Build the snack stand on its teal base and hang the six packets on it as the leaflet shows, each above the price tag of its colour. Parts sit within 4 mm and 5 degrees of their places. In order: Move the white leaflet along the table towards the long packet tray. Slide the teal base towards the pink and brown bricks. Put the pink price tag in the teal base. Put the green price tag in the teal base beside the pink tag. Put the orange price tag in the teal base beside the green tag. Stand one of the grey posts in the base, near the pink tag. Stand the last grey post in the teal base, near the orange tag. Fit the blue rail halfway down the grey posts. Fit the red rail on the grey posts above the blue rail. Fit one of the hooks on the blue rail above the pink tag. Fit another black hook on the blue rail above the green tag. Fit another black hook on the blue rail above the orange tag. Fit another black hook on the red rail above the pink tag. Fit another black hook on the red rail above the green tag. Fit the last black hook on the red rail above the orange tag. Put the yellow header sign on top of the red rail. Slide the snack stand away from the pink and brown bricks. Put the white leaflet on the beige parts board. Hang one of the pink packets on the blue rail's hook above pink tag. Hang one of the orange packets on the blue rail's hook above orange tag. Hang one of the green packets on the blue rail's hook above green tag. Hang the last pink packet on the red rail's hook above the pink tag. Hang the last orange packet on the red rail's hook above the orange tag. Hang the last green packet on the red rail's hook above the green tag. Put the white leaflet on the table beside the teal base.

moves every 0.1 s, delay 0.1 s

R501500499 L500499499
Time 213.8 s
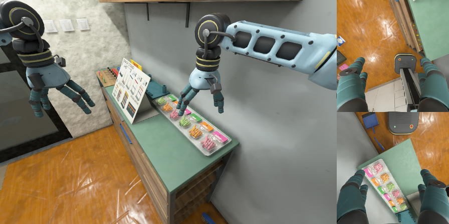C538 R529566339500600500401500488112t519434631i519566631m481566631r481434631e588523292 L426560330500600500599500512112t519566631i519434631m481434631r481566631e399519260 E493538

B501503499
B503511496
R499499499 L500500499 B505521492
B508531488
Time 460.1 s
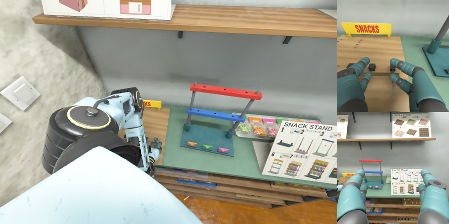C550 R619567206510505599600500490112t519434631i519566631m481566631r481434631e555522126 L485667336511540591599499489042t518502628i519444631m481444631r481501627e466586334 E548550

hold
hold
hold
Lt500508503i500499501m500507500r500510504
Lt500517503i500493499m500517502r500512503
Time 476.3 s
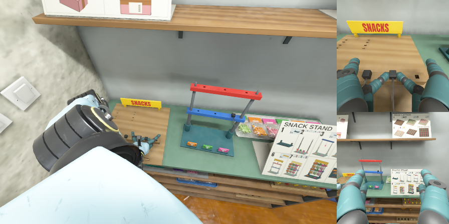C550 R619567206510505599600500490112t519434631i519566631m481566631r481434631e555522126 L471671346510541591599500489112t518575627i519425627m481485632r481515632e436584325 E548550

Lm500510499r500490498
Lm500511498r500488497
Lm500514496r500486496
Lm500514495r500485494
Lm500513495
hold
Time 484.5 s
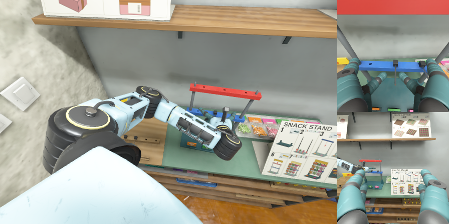C550 R619567205510505599600500490112t519434631i519566631m481566631r481434631e554522126 L556622346515541590599501483112t518575627i519425627m481479632r481521632e481585332 E548550

L422510492500497500500
L422519495
L424525495501497500500
L426530495501497500500
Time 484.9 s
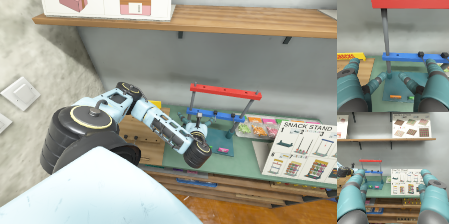C550 R619567205510505599600500490112t519434631i519566631m481566631r481434631e555522125 L530624341514541590599501485112t518575627i519425627m481479632r481521632e462584335 E548550

L427533494500497500500
L428535494500497500500
L428536494
L428536495500498500500
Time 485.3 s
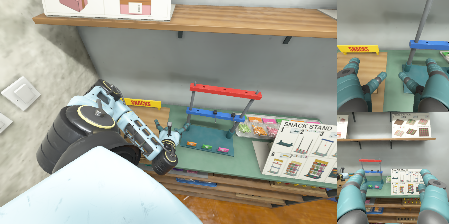C550 R619567206510505599600500490112t519434631i519566631m481566631r481434631e555522126 L504636339512541591599500487112t518575627i519425627m481479632r481521632e444580333 E548550

L428536495500498500500
L429536495500498500500
L430536495500498500500
L433536497
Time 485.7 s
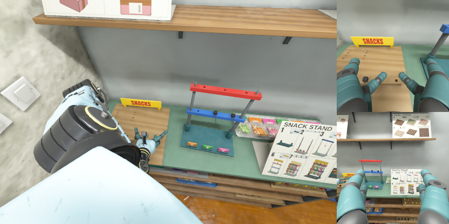C550 R619567206510505599600500490112t519434631i519566631m481566631r481434631e555522126 L478649337510540591599499489112t518575627i519425627m481479632r481521632e434577329 E548550

L440536500499498500500
L459533507
L478529512
L493519510
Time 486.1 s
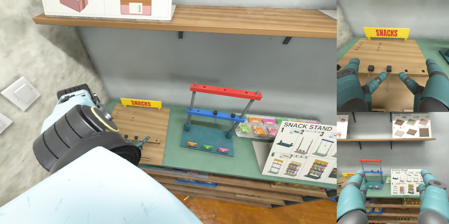C550 R619567206510505599600500490112t519434631i519566631m481566631r481434631e555522126 L457662337509540591600499490112t518575627i519425627m481479632r481521632e431578326 E548550

hold
L500502501
hold
hold
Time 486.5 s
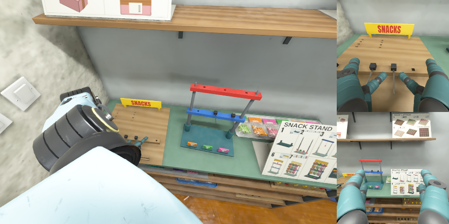C550 R619567206510505599600500490112t519434631i519566631m481566631r481434631e555522125 L455667339509540591600499491112t518575627i519425627m481479632r481521632e431580325 E548550

hold
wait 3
L501500500
L502500500
hold
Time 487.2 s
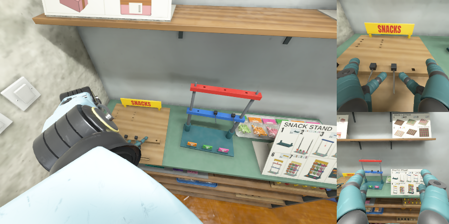C550 R619567206510505599600500490112t519434631i519566631m481566631r481434631e555522126 L455667339508540591600499491112t518575627i519425627m481479632r481521632e432580325 E548550

hold
hold
L500502505
L501505510
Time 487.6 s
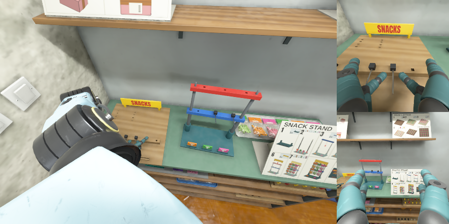C550 R619567206510505599600500490112t519434631i519566631m481566631r481434631e555522126 L455667340508540591600499491112t518575627i519425627m481479632r481521632e432580325 E548550

L501507514
L502507515
L502506515500500499500
L502506513
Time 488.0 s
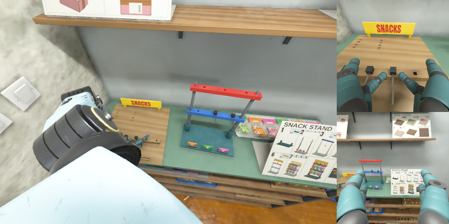C550 R619567206510505599600500490112t519434631i519566631m481566631r481434631e555522125 L456669344508540591600499491112t518575627i519425627m481479632r481521632e432580326 E548550

L501504509
hold
L500500501
hold
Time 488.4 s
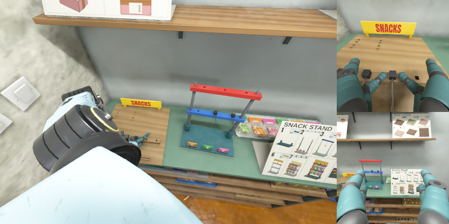C550 R619567206510505599600500490112t519434631i519566631m481566631r481434631e555522126 L456671347509540591600498491112t518575627i519425627m481479632r481521632e433580326 E548550

hold
Lm500510500r500491500
hold
Lr500491500
Lm500505499
Lm500508498r500493499
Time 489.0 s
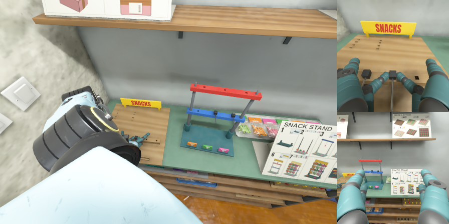C550 R619567206510505599600500490112t519434631i519566631m481566631r481434631e555522125 L456671347509540591600498491112t518575627i519425627m481485632r481515632e433580326 E548550

Lm500511496r500490497
Lm500514495r500488496
Lm500515494r500487495
Lm500515494
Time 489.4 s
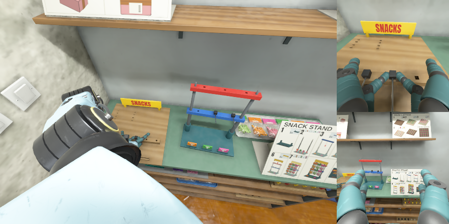C550 R619567206510505599600500490112t519434631i519566631m481566631r481434631e555522126 L456671347509540591600498491112t518575627i519425627m481486632r481514632e433580326 E548550

Lm500515494r500486494
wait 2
L500494500
L500488500
L500483500
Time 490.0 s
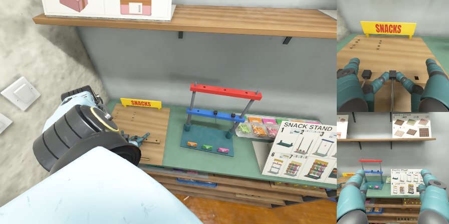C550 R619567206510505599600500490112t519434631i519566631m481566631r481434631e555522125 L456670347509540591600498491112t518575627i519425627m481486632r481513632e433580326 E548550

L500479500
L505471500501501500500
L512463500
L528461502501501500500
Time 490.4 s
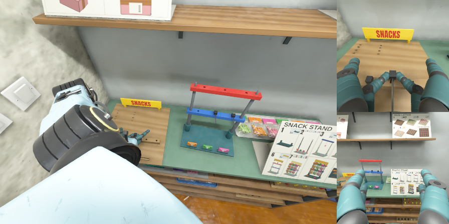C550 R619567206510505599600500490112t519434631i519566631m481566631r481434631e555522125 L457661347509540591600499491112t518575627i519425627m481486632r481513632e429574327 E548550

L544464503501502500500
L556468504501503500500
L561470504501503500500
L562471504500503500500e517506509
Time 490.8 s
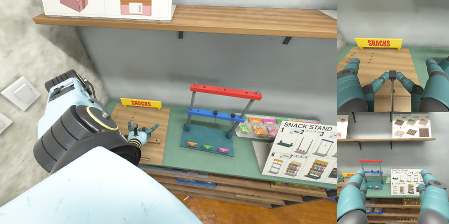C550 R619567206510505599600500490112t519434631i519566631m481566631r481434631e555522126 L473648348510540591599499489112t518575627i519425627m481486632r481513632e428568329 E548550

L562471504500503500500
L562471504501503500500
L562471504501503500500
L562471504501503500500
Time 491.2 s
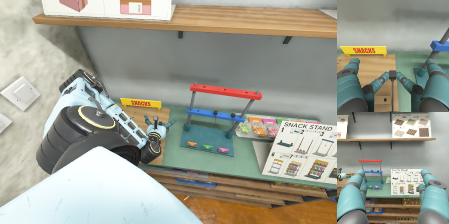C550 R619567206510505599600500490112t519434631i519566631m481566631r481434631e555522125 L496637350513540591599500486112t518575627i519425627m481486632r481513632e435570332 E548550

L562471504500503499500
L562471504500503499500
L561472504500503499500
L559473506500503500500
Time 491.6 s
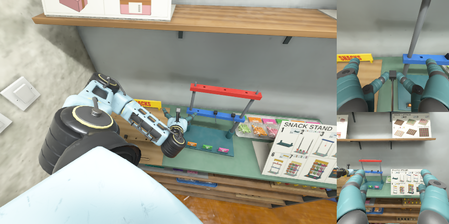C550 R619567206510505599600500490112t519434631i519566631m481566631r481434631e555522125 L519627352516540590599499483112t518575627i519425627m481486632r481513632e446575336 E548550

L555476509500503500500
L543484515
L530493522
L518500525
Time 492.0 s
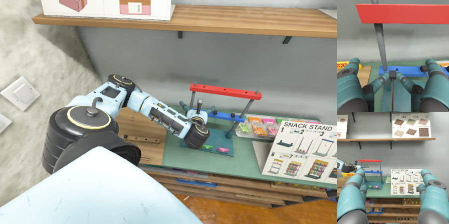C550 R619567206510505599600500490112t519434631i519566631m481566631r481434631e554522126 L537620356518540590598500481112t518575627i519425627m481486632r481513632e460578338 E548550

L509503524
L503503516
hold
hold
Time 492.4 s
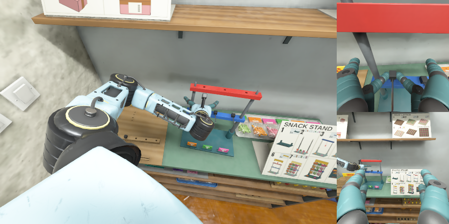C550 R619567205510505599600500490112t519434631i519566631m481566631r481434631e555522125 L542620364518540590598500480112t518575627i519425627m481486632r481513632e462577338 E548550

hold
L499500500500501500500
L499500500
hold
hold
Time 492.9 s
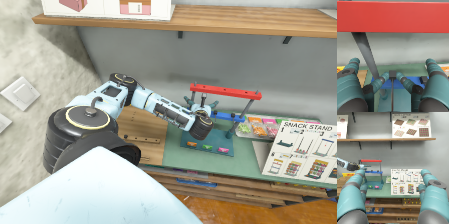C550 R619567206510505599600500490112t519434631i519566631m481566631r481434631e555522125 L542621364519540590598500480112t518575627i519425627m481486632r481513632e462577338 E548550

hold
hold
L498499499
L497499499
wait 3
L499502500500500499500
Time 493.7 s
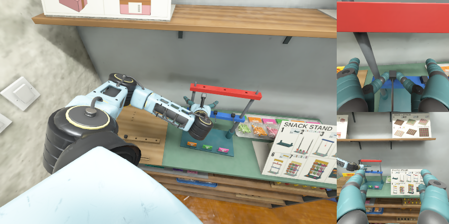C550 R619567206510505599600500490112t519434631i519566631m481566631r481434631e555522125 L541620364519540590598500479112t518575627i519425627m481486632r481513632e461577338 E548550

L499504501499500498500
L499505500
L498504500
L499504500
